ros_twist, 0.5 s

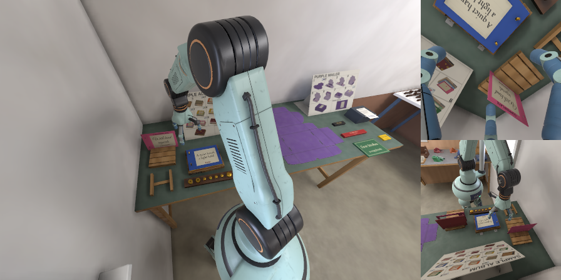R 478 -93 204, -1 0 -100, 33 95 0, 127, tips 0 -76 147, 59 34 147, -61 35 147. Base. Head -43 50. Camera 26 157 731, 47 -45 -76, -69 -73 0

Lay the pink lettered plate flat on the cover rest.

twist: {linear: {x: 0.143, y: 0.065, z: 0.078}, angular: {x: -0.03, y: 0.03, z: -1.56}}
gripper: {position: 0.088}
thumb: {thumb_x: 0.000, thumb_y: 0.034, thumb_z: 0.001}
index: {index_x: -0.034, index_y: -0.019, index_z: 0.000}
middle: {middle_x: 0.030, middle_y: -0.018, middle_z: 0.000}
cmd_vel: {linear: {x: 0.000, y: 0.000}, angular: {z: 0.000}}
head: {pan: 0.00, tilt: 0.00}
